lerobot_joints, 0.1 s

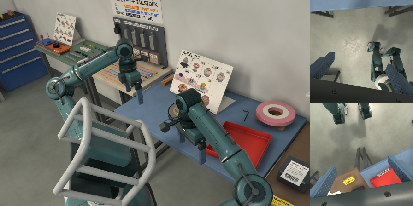R joints 108 2 -65 87 108 -115 93, 349 50 350, 0 0 -100, 0 100 0, 110. L joints 10 128 22 99 135 -110 22, 296 379 429, 0 0 -100, 0 -100 0, 110. Torso joints 368. Base. Camera 6 -484 1007, 33 75 -57, 87 -48 -13
{"right_j1.pos": 107.6, "right_j2.pos": 1.6, "right_j3.pos": -65.2, "right_j4.pos": 86.5, "right_j5.pos": 107.9, "right_j6.pos": -115.1, "right_j7.pos": 92.9, "right_grip.pos": 100, "left_j1.pos": 9.9, "left_j2.pos": 127.8, "left_j3.pos": 22.0, "left_j4.pos": 99.2, "left_j5.pos": 135.4, "left_j6.pos": -110.4, "left_j7.pos": 22.1, "left_grip.pos": 100, "t1.pos": 368.1, "forward.pos": 0.0, "left.pos": 0.0, "turn_left.pos": 0.0}

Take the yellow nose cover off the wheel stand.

{"right_j1.pos": 107.7, "right_j2.pos": 1.2, "right_j3.pos": -65.4, "right_j4.pos": 86.0, "right_j5.pos": 107.7, "right_j6.pos": -115.2, "right_j7.pos": 92.6, "right_grip.pos": 100, "left_j1.pos": 9.6, "left_j2.pos": 127.6, "left_j3.pos": 21.9, "left_j4.pos": 98.9, "left_j5.pos": 135.2, "left_j6.pos": -110.4, "left_j7.pos": 21.8, "left_grip.pos": 100, "t1.pos": 368.2, "forward.pos": 3.5, "left.pos": 3.6, "turn_left.pos": 0.2}
